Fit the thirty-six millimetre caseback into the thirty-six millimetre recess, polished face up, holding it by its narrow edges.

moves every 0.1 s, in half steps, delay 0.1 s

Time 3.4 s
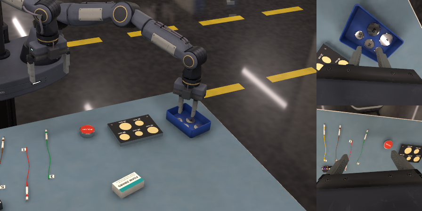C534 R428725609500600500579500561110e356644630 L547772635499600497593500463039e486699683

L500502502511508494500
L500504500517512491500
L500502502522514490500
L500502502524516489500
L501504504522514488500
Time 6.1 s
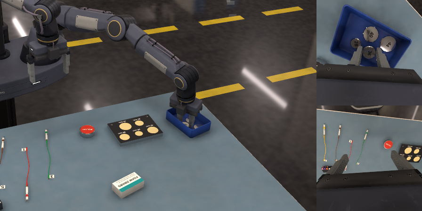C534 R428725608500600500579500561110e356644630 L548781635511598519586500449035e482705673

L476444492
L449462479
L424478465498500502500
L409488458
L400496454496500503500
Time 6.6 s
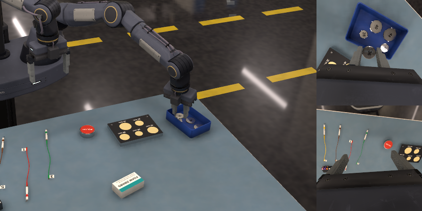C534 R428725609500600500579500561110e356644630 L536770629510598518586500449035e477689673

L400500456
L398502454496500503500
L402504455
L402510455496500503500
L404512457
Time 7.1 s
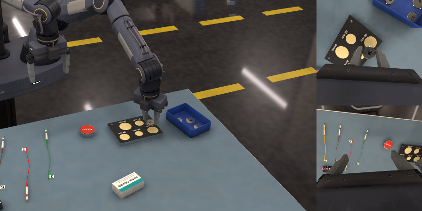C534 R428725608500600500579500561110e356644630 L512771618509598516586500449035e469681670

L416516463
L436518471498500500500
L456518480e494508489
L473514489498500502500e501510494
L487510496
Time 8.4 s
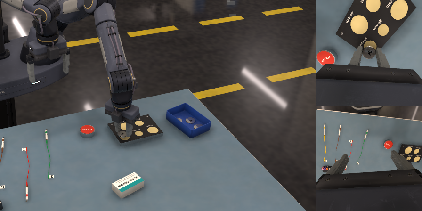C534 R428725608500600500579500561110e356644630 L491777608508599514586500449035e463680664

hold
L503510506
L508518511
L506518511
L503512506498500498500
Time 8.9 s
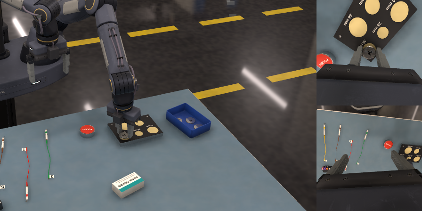C534 R428725608500600500579500561110e356644630 L493780609507599514586500449035e464681664

L501508504
hold
L499500504
L501500506
L501500506
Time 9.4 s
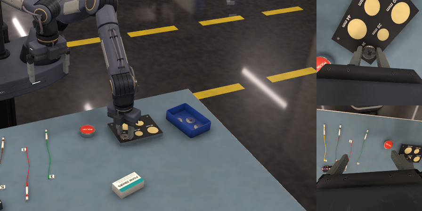C534 R428725608500600500579500561110e356644630 L493782610508599513586499449035e465681664

hold
L501500504
hold
hold
L498498502500500500500
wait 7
L498498502500500500510
L498498502500500500508
hold
hold
hold
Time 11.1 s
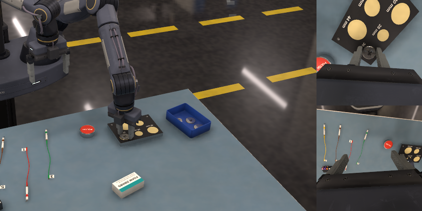C534 R428725608500600500579500561110e356644630 L493782610508599512586500449043e465681665

hold
L498496498
L498484500502500500500
L498468500
L500442500
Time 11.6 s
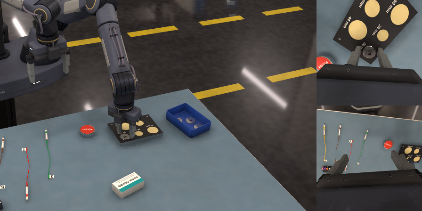C534 R428725608500600500579500561110e356644630 L493779610508599513586500449043e465681665

L498424500500500500527
L498416500
L496424503
L498442502
L498462500
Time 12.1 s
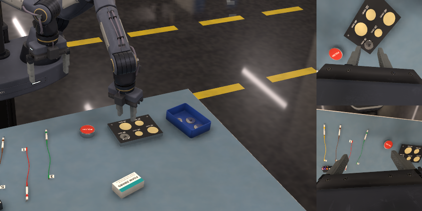C534 R428725608500600500579500561110e356644630 L493759610508599513586500449055e461671670

L498480500
hold
hold
hold
hold
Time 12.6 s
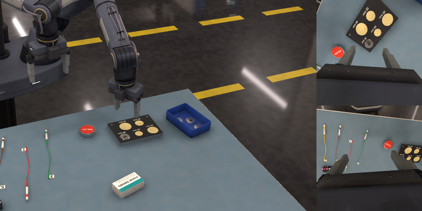C534 R428725608500600500579500561110e356644630 L493757610508599513586500449070e461670671

hold
hold
hold
hold
hold
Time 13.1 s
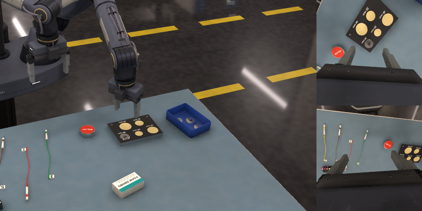C534 R428725608500600500579500561110e356644630 L493757610508599513586500449070e461670671

done
